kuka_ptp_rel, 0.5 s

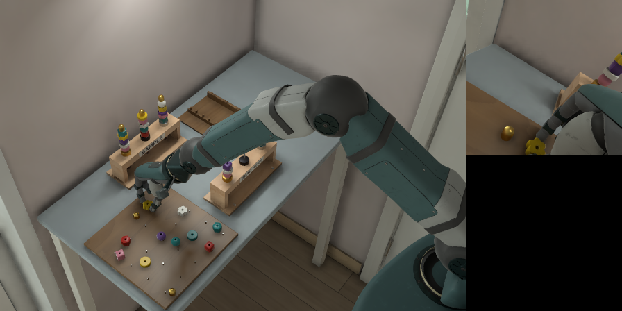R joints -24 47 93 1 20, 651 287 23, -3 21 -98, 99 13 0, 11, tips 15 28 124, 15 63 126, 7 44 72. Torso joints 581. Base. Camera -91 673 1090, 51 -44 -74, -64 -76 2

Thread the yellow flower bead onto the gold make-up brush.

PTP_REL {A1 1.27, A2 -7.62, A3 4.99, A4 2.67, A5 -0.01}
GRIP(6.8)
